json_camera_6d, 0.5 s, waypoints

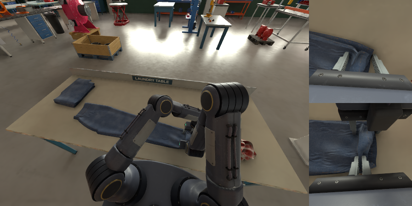R 217 283 715, 9 26 96, 98 15 -14, 7. L 259 233 785, -11 67 73, 97 22 -5, 61. Base. Head 11 49. Camera 1583, 0 -66 -75
{"right": {"position": [0.217, 0.283, 0.715], "rotation": [0.178, -0.953, 0.245, 0.979, 0.148, -0.137], "gripper": 0.007}, "left": {"position": [0.259, 0.233, 0.785], "rotation": [0.195, -0.706, 0.681, 0.974, 0.219, -0.052], "gripper": 0.061}, "base": [0.000, 0.000, 0.000], "head": [0.200, 0.851]}

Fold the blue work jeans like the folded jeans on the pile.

{"right": {"position": [0.217, 0.283, 0.714], "rotation": [0.178, -0.953, 0.244, 0.979, 0.148, -0.138], "gripper": 0.005}, "left": {"position": [0.253, 0.235, 0.788], "rotation": [0.193, -0.707, 0.681, 0.971, 0.237, -0.029], "gripper": 0.045}, "base": [0.000, 0.000, 0.000], "head": [0.200, 0.851]}
